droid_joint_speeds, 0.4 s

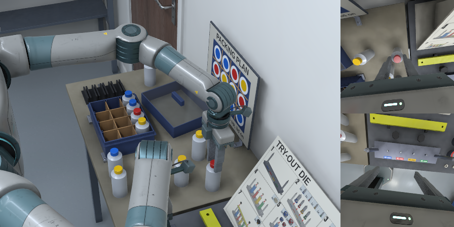R joints 112 66 -107 137 98 -86 69, 417 -316 216, 0 0 -100, 0 -100 0, 128. L joints 88 5 -97 67 -89 83 -115, 691 -38 110, 0 0 -100, 5 -100 0, 42. Torso joints 775. Base. Camera 210 -1056 1228, 24 73 -64, 95 -30 1

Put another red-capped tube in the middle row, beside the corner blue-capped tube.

[0.00, 0.00, 0.00, 0.00, 0.00, 0.00, 0.00, 0.00, 0.00, -0.01, 0.00, -0.01, 0.00, 0.00, 0.00, 0.84, 0.000, 0.000, 0.000, 0.000]
